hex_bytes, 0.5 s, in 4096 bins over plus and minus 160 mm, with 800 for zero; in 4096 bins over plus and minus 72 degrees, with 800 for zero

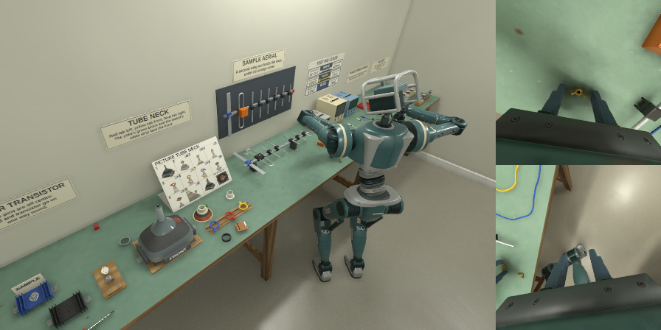R 983 927 1566, 0 100 0, 97 0 -26, 40. L 624 1096 1595, 1 100 1, 52 -1 85, 49. Base. Camera 1113, 1 60 80, 100 -1 0

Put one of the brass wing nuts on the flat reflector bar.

800800800800800800A27801803805800800800CEB800800800
